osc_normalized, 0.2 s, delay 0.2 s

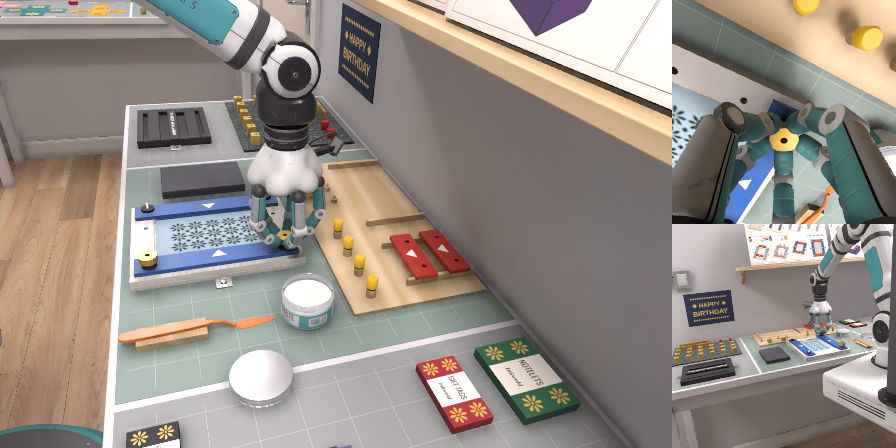R 540 -142 43, 0 0 -100, -70 -71 0, 20, tips 0 -18 145, 17 -6 145, 11 15 145, -11 14 145, -17 -7 145. Base. Camera 230 -668 462, 51 66 -55, 81 -58 6

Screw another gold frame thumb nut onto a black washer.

[-0.001, 0.003, -0.003, 0.006, 0.004, -0.443, 0.76, 0.000, -0.069, 0.034, 0.075, -0.043, 0.044, 0.039, 0.073, 0.045, -0.046, 0.079, 0.048, -0.080, -0.029, 0.045, 0.000, 0.000, 0.000]
